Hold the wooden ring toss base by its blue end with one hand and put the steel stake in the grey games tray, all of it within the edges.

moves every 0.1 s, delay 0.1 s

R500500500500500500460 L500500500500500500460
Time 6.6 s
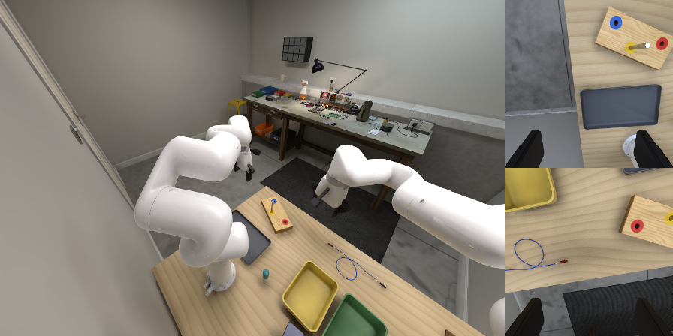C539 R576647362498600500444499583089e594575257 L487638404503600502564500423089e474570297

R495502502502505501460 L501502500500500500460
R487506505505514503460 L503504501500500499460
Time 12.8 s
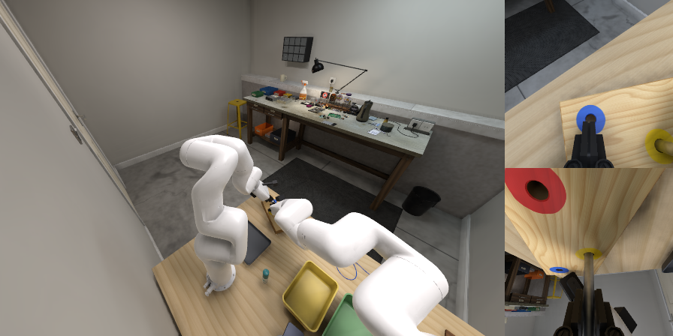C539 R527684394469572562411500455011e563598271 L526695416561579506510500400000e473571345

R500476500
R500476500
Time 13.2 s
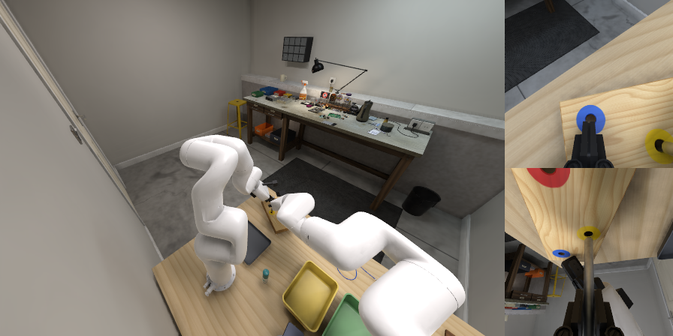C539 R527673394469572562411500455011e563594267 L526695416561579506510500400000e473571345

hold
R500500499
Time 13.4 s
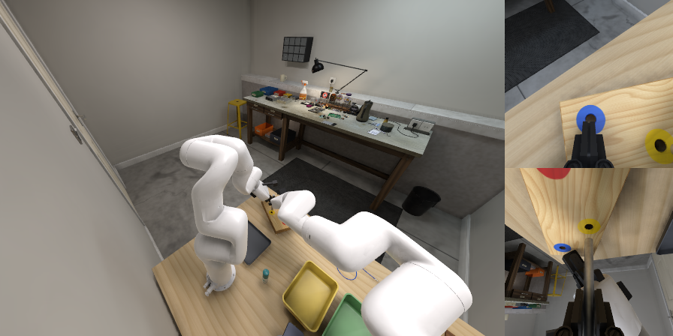C539 R527673394469572562411500455011e563593266 L526695416561579506510500400000e473571345

hold
hold
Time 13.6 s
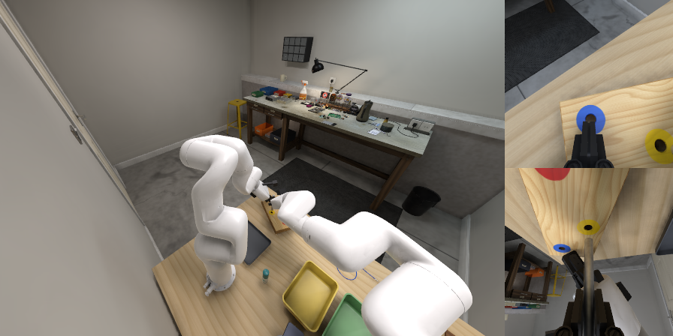C539 R527672394469572562411500455011e563593266 L526695416561579506510500400000e473571345

R496500497501497498500
R490499491503492494500
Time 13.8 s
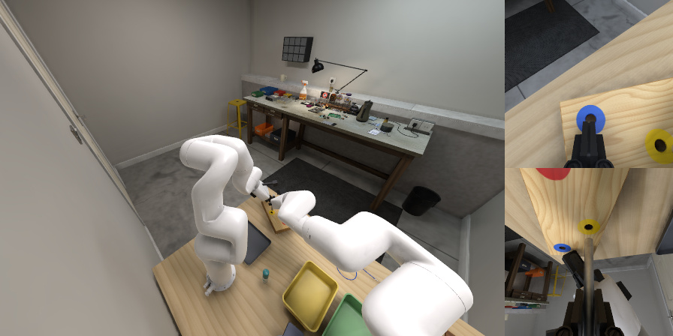C539 R527672394469572562411500455011e563593266 L526695416561579506510500400000e473571345

R482498484507483487500
R477499479511473479500e498492490
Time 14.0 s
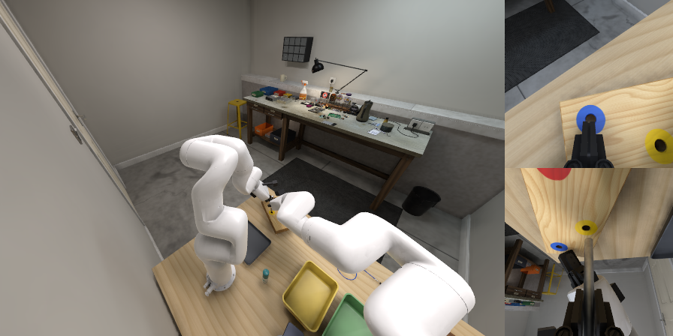C539 R524672391468572562417509446011e563592265 L526695416561579506510500400000e473571345

R476501477514465473500
R476502477515461471500
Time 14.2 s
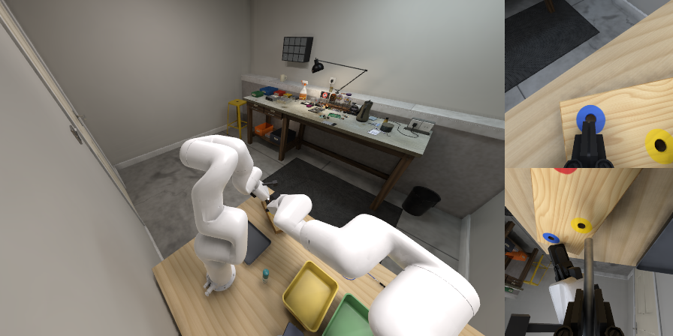C539 R520672387467572561429524434011e563591264 L526695416561579506510500400000e473571345

R478503479516460470500
R479504481517459470500
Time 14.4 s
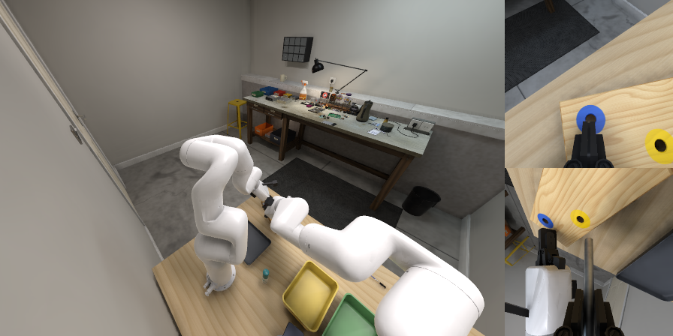C539 R515673382465572559464548420011e564589262 L526695416561579506510500400000e473571345

R480506481517460470500
R481505483518459470500
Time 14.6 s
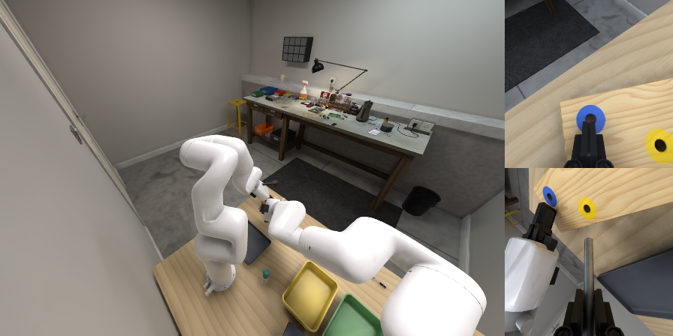C539 R511674378464573558498562421011e565588262 L526695416561579506510500400000e473571345

R481506483518459471500
R482508483518459472500
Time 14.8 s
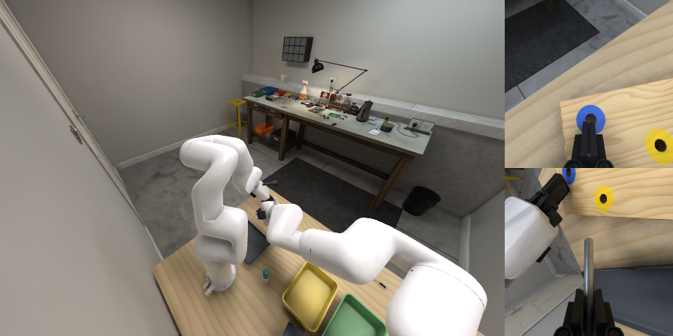C539 R507675374463573557532568434011e567587263 L526695416561579506510500400000e473571345

R483509484519459472500
R482510484520459472500
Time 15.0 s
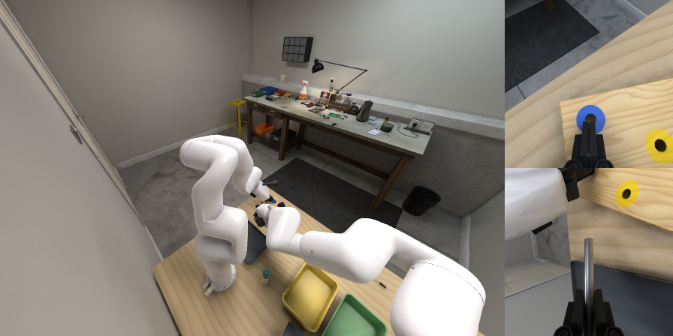C539 R503677371461573556561566456011e568587264 L526695416561579506510500400000e473571345

R483513485520459473500
R484515485520459473500
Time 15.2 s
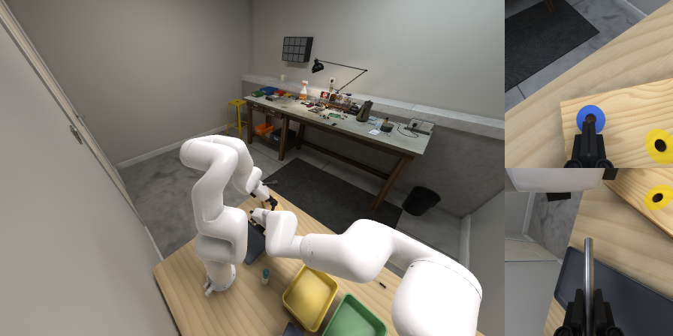C539 R500679368459573555581556485011e569588265 L526695416561579506510500400000e473571345

R484517486520459473500
R483520485521459474500
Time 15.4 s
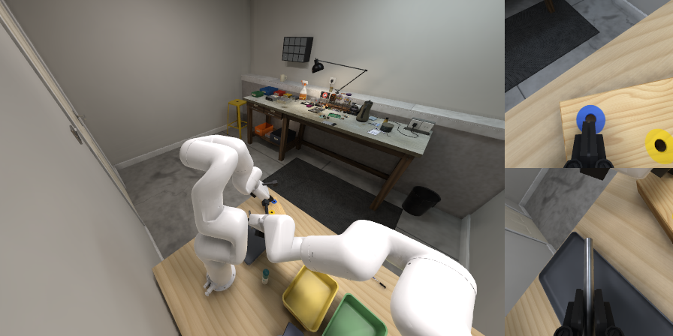C539 R498681366458573554589544509011e570588266 L526695416561579506510500400000e473571345

R485527486521460475500
R487532488519464478500
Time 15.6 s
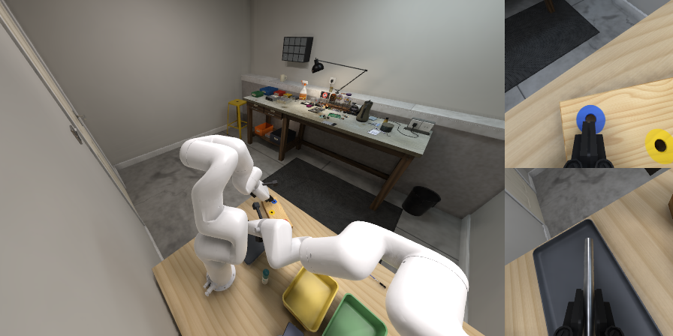C539 R494687362456573552587519546011e569591269 L526695416561579506510500400000e473571345

R489533490514473484500
R494529494
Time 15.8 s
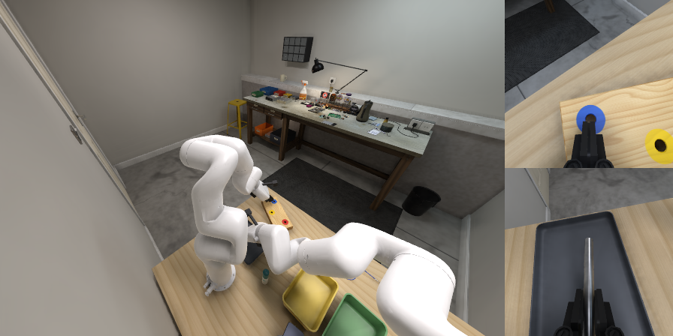C539 R491694360455574551576502565011e567595271 L526695416561579506510500400000e473571345

R497522498
R498516499500500500500
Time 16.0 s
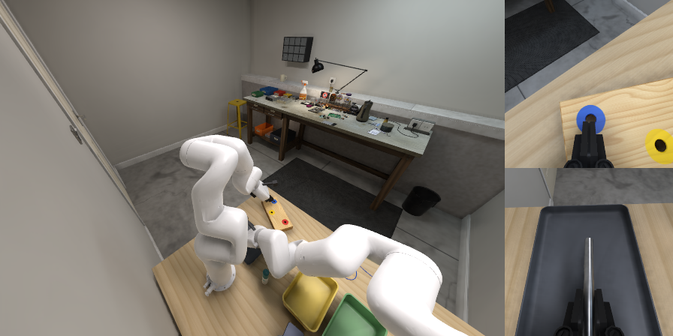C539 R491699360454573551574500567011e566597273 L526695416561579506510500400000e473571345

R500511499
R500504500
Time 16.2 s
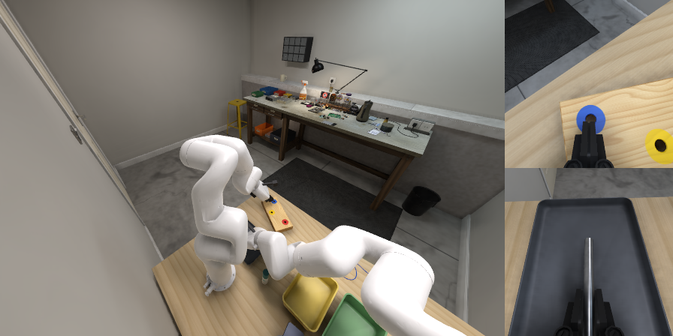C539 R490701359454573550574500567011e566599274 L526695416561579506510500400000e473571345

hold
hold
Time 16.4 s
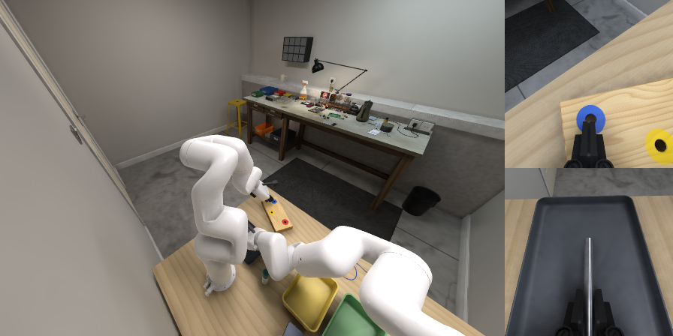C539 R491702359455573551574500567011e565599274 L526695416561579506510500400000e473571345

R500500499500500500520
hold
hold
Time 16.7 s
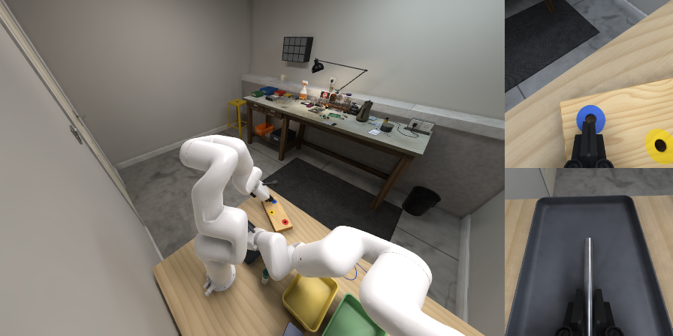C539 R491702359455573550574500567011e565599274 L526695416561579506510500400000e473571345

hold
R500501500
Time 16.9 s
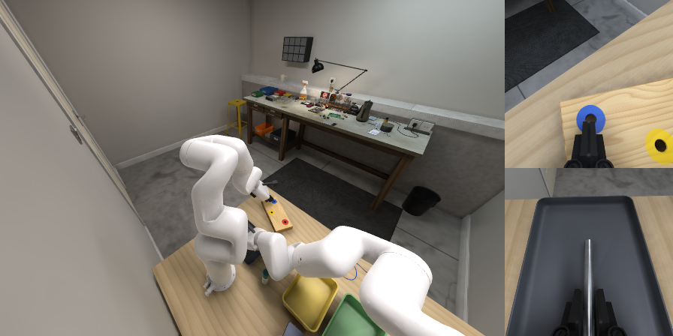C539 R491701359455573551574500567022e565599274 L526695416561579506510500400000e473571345

hold
hold
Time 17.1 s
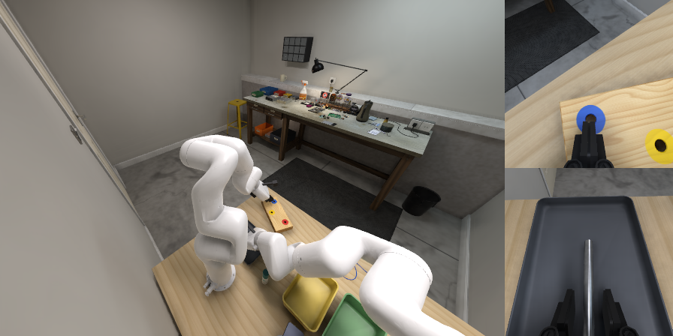C539 R491702359455573551574500567031e565599274 L526695416561579506510500400000e473571345

hold
R500491500500500500540 L499494499500500500540
R501481499500500500540 L498484499500500500540
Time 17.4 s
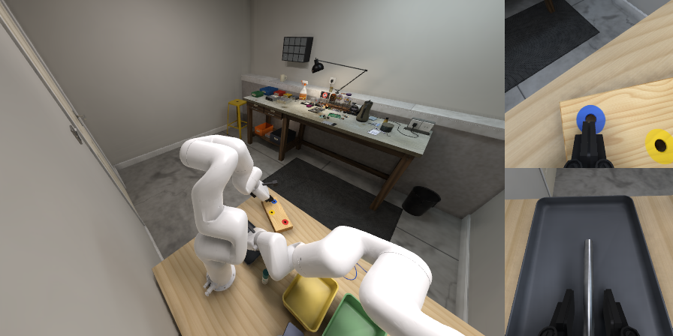C539 R491702359455573551574500567031e565599274 L526695416561579506510500400000e473571345

R504464497500500500540 L495467500500500500540
R510457493500500500540 L490457500500500500540
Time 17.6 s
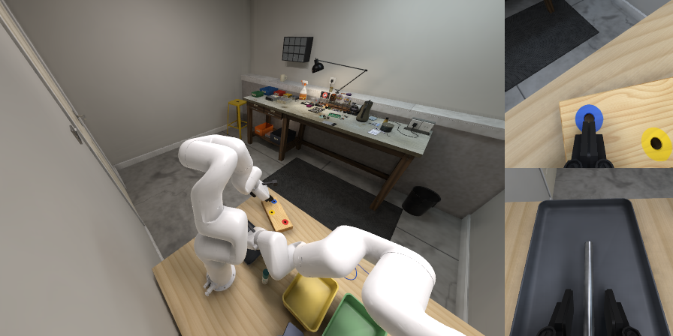C539 R491697359454573551574500567039e567594271 L526691416561579506510500400000e472569340

R514452491500500500540 L484452499500500500540
R517455489500500500537 L481454498500500500540
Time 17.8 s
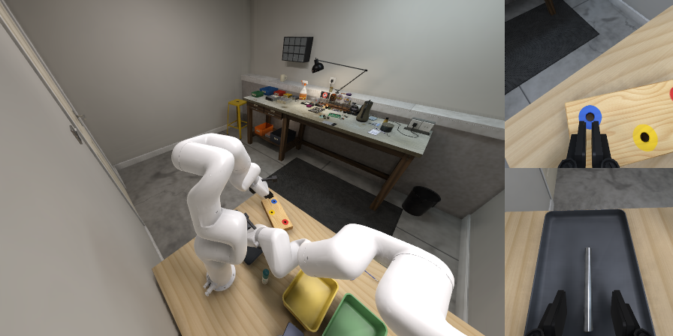C539 R493687358454573551574500567056e571588267 L524682416561579506510500400014e470567331

R515465490 L482464498499500500540
R512475492 L487475498499500500540
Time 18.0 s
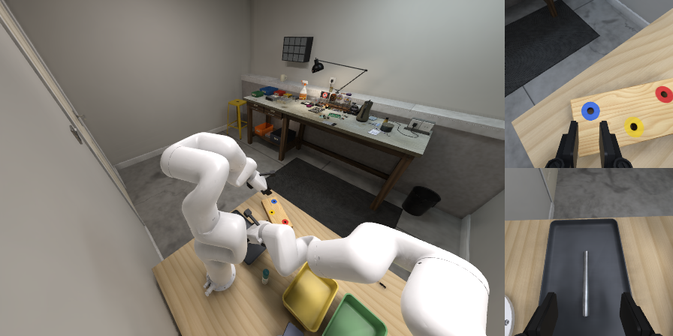C539 R496679355454573551574500567073e576582262 L520673415561579507510501401031e468566324

R507488496 L492488499499500500540
R503496498 L497495500500501500540
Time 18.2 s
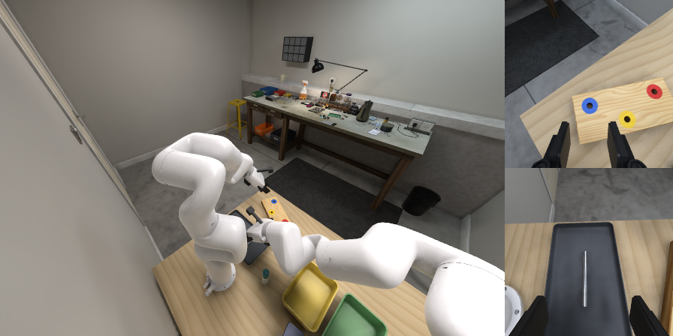C539 R499675354454573551574500567088e578580260 L517669415561579507511500401049e467566322

L500500500500501500535
hold
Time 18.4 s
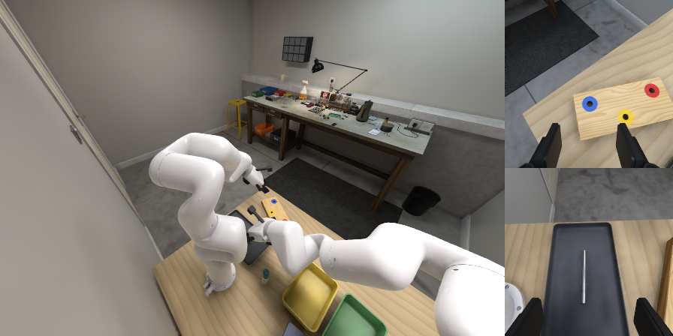C539 R499674354454573551574500567089e578580260 L517669415561579506510500400067e467566322

hold
hold
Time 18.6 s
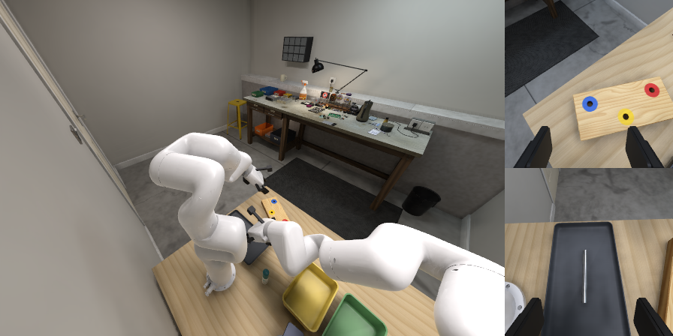C539 R499674354454573551574500567089e578580260 L517668415561579506510500400084e467566322

hold
hold
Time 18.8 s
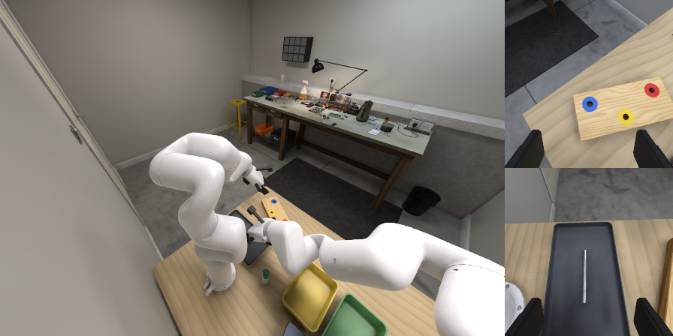C539 R499674354454573551574500567089e578580260 L517668415561579506510500400089e467566322

hold
hold
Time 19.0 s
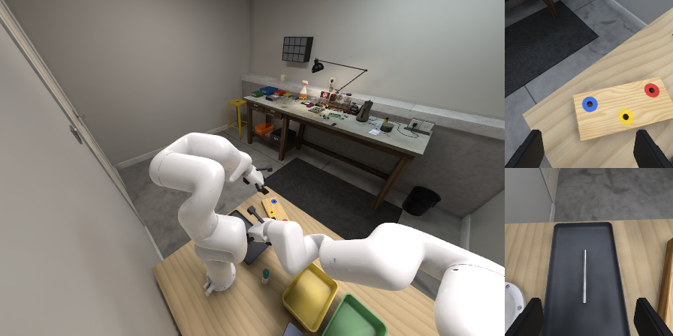C539 R499674354454573551574500567089e578580260 L517668415561579506510500400089e467566322

hold
hold
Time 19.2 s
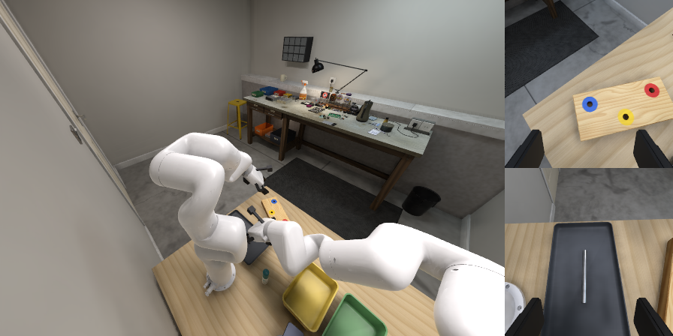C539 R499674354454573551574500567089e578580260 L517669415561579506510500400089e467566322

hold
hold
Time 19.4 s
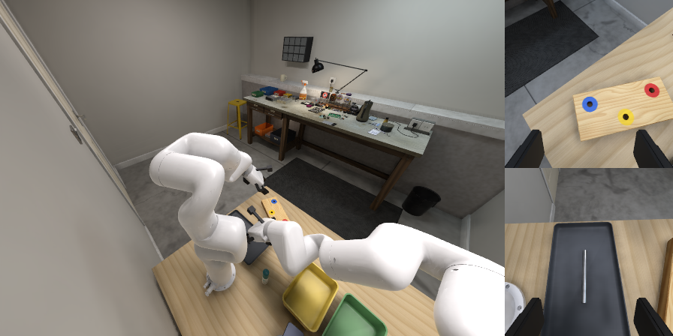C539 R499674354454573551574500567089e578580260 L517669415561579506510500400089e467566322

hold
hold
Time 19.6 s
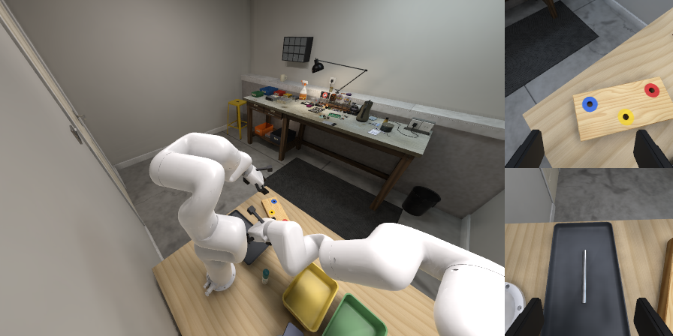C539 R499674354454573551574500567089e578580260 L517669415561579506510500400089e467566322

done
